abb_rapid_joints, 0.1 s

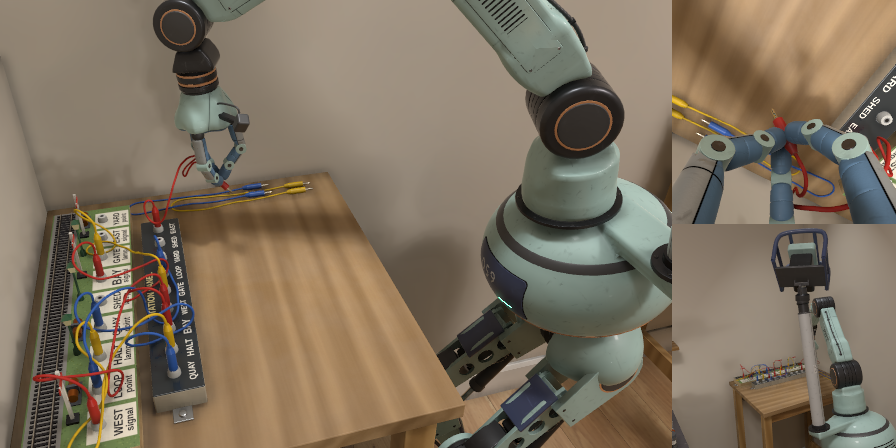R joints 19 27 85 2 63 -20, 480 -174 114, -9 0 -100, 100 0 -9, 4, tips 0 -7 144, 11 3 146, -11 3 146. Torso joints 193. Base. Camera 557 744 612, -24 -80 -55, -96 29 0
MoveAbsJ [18.9,26.8,85.3,2.1,62.8,-20.0], vmax, fine, tool0;
g_MoveTo 3.6;
Set_thumb [0.0,-6.7,144.2];
Set_index [10.9,3.1,146.3];
Set_middle [-10.8,3.2,146.1];
Set_torso [193.4];
Set_base [0.0,0.0,0.0];

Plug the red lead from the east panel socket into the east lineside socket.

MoveAbsJ [17.3,30.8,81.3,-0.9,70.7,-17.2], vmax, fine, tool0;
g_MoveTo 0.3;
Set_thumb [0.0,-3.4,142.7];
Set_index [-1.8,-0.8,140.0];
Set_middle [1.3,-0.6,140.3];
Set_base [-0.1,0.0,0.0];
